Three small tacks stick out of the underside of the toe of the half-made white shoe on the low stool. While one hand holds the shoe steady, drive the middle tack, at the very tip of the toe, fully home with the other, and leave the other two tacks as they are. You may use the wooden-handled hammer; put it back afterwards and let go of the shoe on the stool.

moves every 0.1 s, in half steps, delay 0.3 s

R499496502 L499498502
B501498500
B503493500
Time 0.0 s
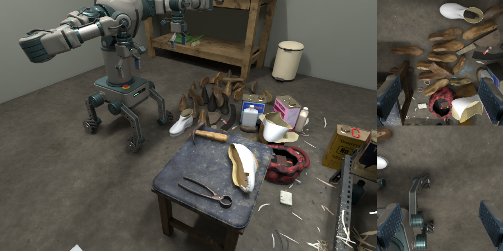C536 R433602489499600501448500414096e361562459 L487597567500600500551500586096e525550636

B505486500
B508479500
B511473500
B513467500
B516461500
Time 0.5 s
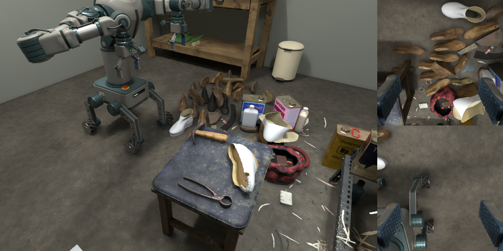C536 R432602484499600500448500414096e360562453 L486597562500600500551500586096e524550630

B518456500
B520451500
B521446500
B523442500
B524439499
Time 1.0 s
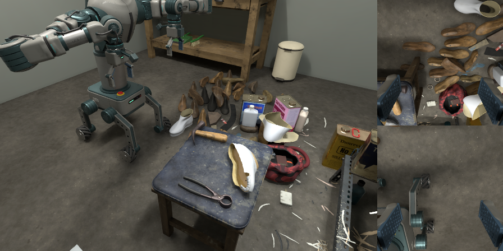C536 R428602460499600500448500415096e356562430 L482597538500600500551500586096e520550606

B525437499
B526435500
B527434500
B527433500
B527434500
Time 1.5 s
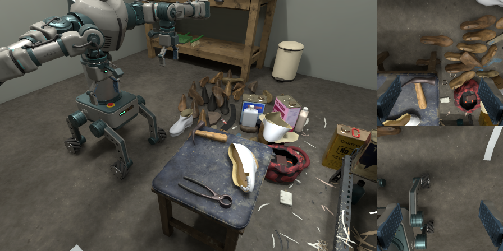C536 R422602425499600501448500415096e350562394 L476597502500600500551500586096e514550570

B526435499
L499496502 B525437499
B525439500
B524442500
B521446500
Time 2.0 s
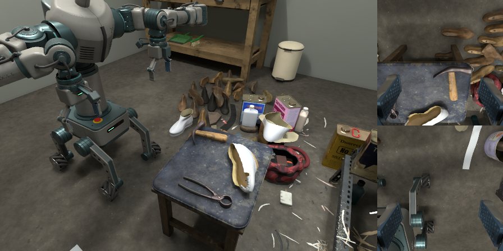C536 R415602386500600501448500415096e344562356 L469597464500600501551499586096e508550532

B519450500
B518455499
B516460499
B514466500
B511472500
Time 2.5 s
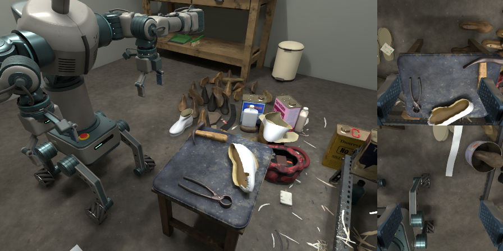C536 R410602356500600501448501415096e339562325 L464597433500600501551499586096e503550502

B508479500
B506486500
B503493500
B505498500
B515500500
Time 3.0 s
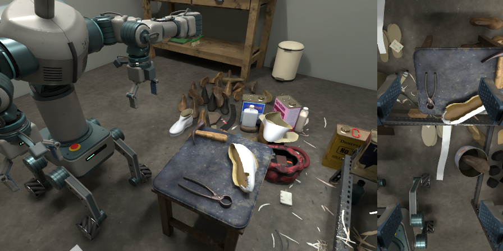C536 R407602341500600501448501415096e337562311 L462597418500600501551499586096e500550487

B531500500
B544500500
B551500500
B553500500
B548500500
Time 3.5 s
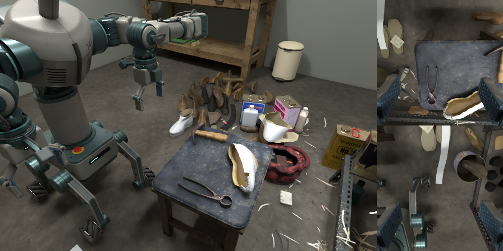C536 R418602334500600501448500415096e347562304 L472597412500600500551500586096e510550480

B538500500
B523500500
hold
hold
hold
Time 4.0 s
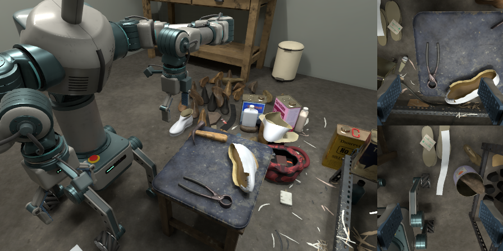C536 R437602322499600501448500415096e365562292 L491597400500600501551499586096e529550468

hold
hold
hold
R521508514501482490460 L515506499500486506486
R546522527505460480460 L532518492500470513500
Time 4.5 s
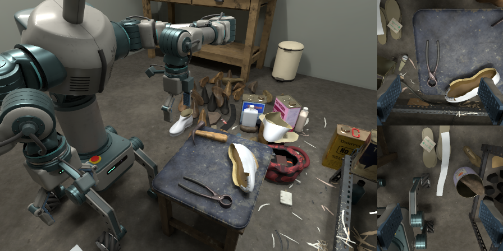C536 R437602322499600501448500415096e365562292 L491597400500600501551499586096e530550468

R568534537504442472460 L549530488500456519500
R582540544502432465460 L558534487500448523500
R588544551497428461460 L562536486499444525500
R590546551492428457460 L565538485500442523500
R593546550489430454500e537542505 L566540483500442523500
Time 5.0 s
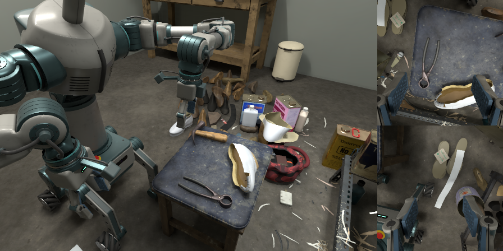C536 R450609329517598507486509401040e370567292 L501603397486599499523504597082e530557474

R593544550483432452500 L566542483500442523500e497530514
R594544553479434452500 L567544484498442523500
R596546553475436451500 L568544482498442523500
R600548553470438449500 L568548482500442523500
R600548553466442445500 L569550480500442523500
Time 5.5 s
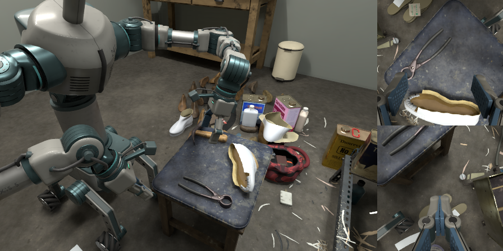C536 R476623342548586517549490413000e381579293 L519615393467594487468502595082e529566479

R599546555462446446500 L569550480498444523500
R599546555460450445500 L569550480498444523500
R600548553458456445500 L569552480498444523500e494532476
R596548551456460446500 L569552480499446521500
R587540548458468451500 L560546481500452517500
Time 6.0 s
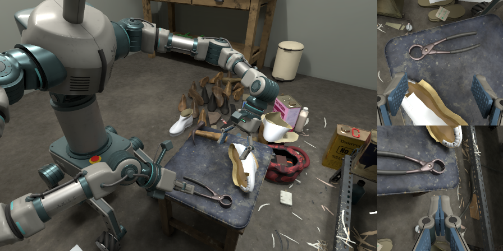C536 R503637356573564525568439459000e397595301 L538629387458585467425488566082e528576477

R572532541464476457500 L548538485499460515500
R553524530474482467500 L536528488499470510500
R538516520480488478500 L524518492500480506500
R519508511488496487500 L511506493499488502500
hold
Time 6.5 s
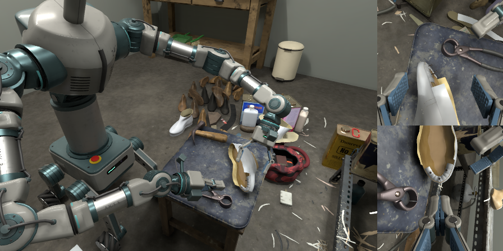C536 R525648367586541530542409502000e410609314 L554642383461578451409474531082e526583471

hold
L497496501500500500500
hold
hold
hold
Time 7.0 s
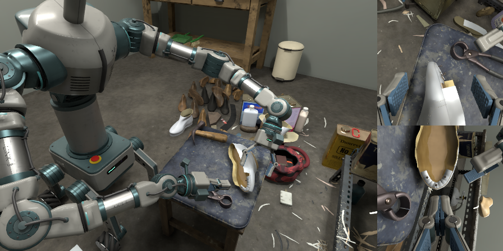C536 R528650368588538530537407507000e411612317 L556643382463577449408473527082e525583470

hold
R500494500 L496494501
R500492500 L496492501
L496492501
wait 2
R499500502 L505510510
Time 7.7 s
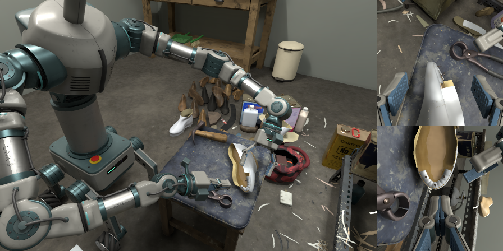C536 R528649368588538530537407507000e411612316 L555643382462577449408473527082e525583470

R501504503502498501500 L509528516502498501500
R503508503 L499548510
R506508502503498499500 L485556499
R503508503 L481552493
R503504503 L483540494
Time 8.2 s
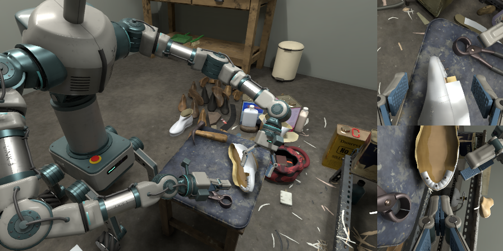C536 R529650368587538531537407507000e412612317 L556649384462577449408472526082e524586469

L486526497
R500498500500498500500 L490516499
R500498500
L496500501
hold
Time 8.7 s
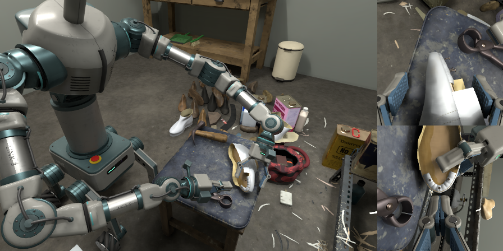C536 R530652369587537532537407506000e413612318 L553660383462577449408472526082e522592467

L497496501
L497496501501500498460
L497494501501500498460
L497494501500500500460
L498496499500500500460
L498496499500500500460
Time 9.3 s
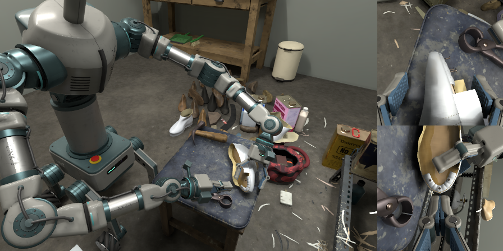C536 R530652369587537533537407506000e414612318 L553661383463578449407473526073e522592467

L497496501500500500490
L497496501500500500490
L497496501500500500490
hold
hold
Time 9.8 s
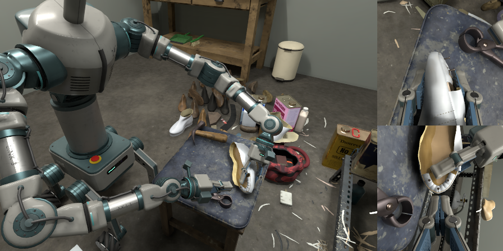C536 R530652369587537532537407506000e414612318 L553660383463578449407472525036e522592467

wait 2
R519506500501502503500
R540514502502502507500
R549518505502502507500
R548518509501502504500
R539516510501502504500
R529510508
R517504506
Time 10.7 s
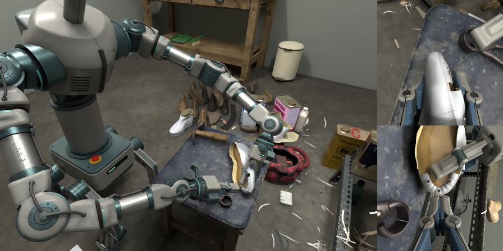C536 R539656369586540532541409505000e424610322 L553660383463578449407472525036e522592467

R509502505
R511502506 L492496497
R514502507 L489496496
R518504509 L483496494498504499500e499498491
R522506510 L479496493
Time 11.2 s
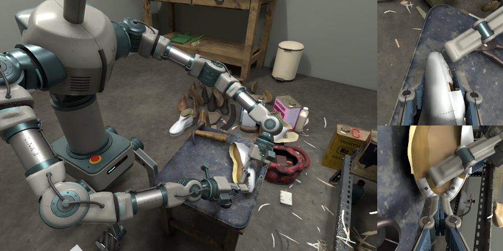C536 R545659371586541531542409504000e429609326 L553660383463578449407472524036e522592467

R526508511 L476496491
R529508513 L471496487
R529510513 L467496486
R531510515 L463496485
R533510516 L461496484
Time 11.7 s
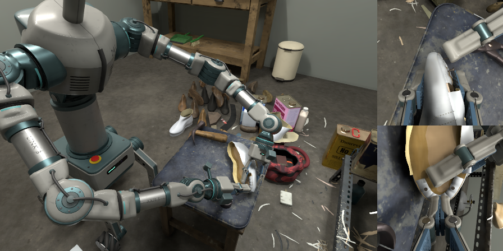C536 R547659371586541532542409504000e431608327 L555660384467579449406473519036e522591468

R530510517
R526508516 L459496483
hold
hold
R509502512 L465496485
